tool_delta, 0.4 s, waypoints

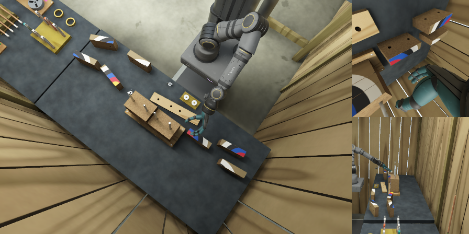R 74 1109 166, -90 33 -30, 42 42 -80, 54, tips 13 6 105, 18 73 105, 3 73 105. Base. Camera 1296, 0 98 19, 100 0 0

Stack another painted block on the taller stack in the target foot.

R518562498537541557499t500500500i500500500m500500500 B500500500
